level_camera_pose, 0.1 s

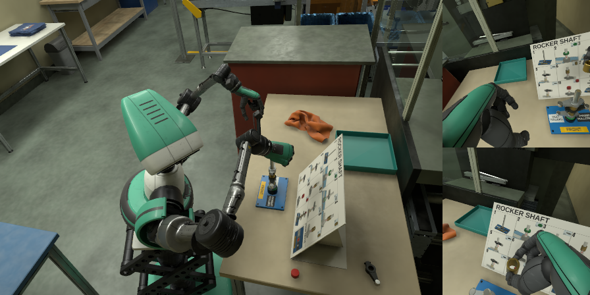R 137 803 831, 11 87 48, 97 0 -24, 10, tips 15 28 124, 16 62 125, 6 45 63, -10 42 56, -22 42 51. L 46 778 1061, 5 94 -34, -99 1 -11, 28, tips 16 -17 124, 15 -76 125, 7 -44 74, -10 -40 66, -21 -39 60. Base. Camera 1922, -8 66 75, 99 12 0
R534701458511587548597500476010t500500500i500500500m500500500r500500500l500500500 L511695515505594466401501489028t500500500i500500500m500500500r500500500l500500500 B500500500

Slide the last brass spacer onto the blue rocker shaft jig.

R533704460512587548597500476000t502519494i503482494l501499501 Lm500500499r500500499
